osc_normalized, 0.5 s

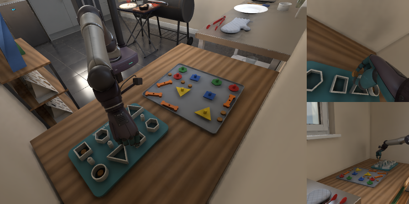R 730 -264 98, 0 0 -100, 99 -17 0, 8, tips 15 31 124, 15 63 125, 6 45 63, -10 42 57, -22 41 51. Base. Camera 1000 -356 564, -56 41 -72, 64 77 -7

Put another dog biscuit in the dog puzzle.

[-0.109, -0.302, -0.085, 0.003, 0.000, -0.053, 1.00, 0.000, 0.000, 0.000, 0.000, 0.000, 0.000, 0.000, 0.005, -0.006, -0.006, 0.007, -0.007, 0.000, 0.000, 0.000, 0.000, 0.000, 0.000]
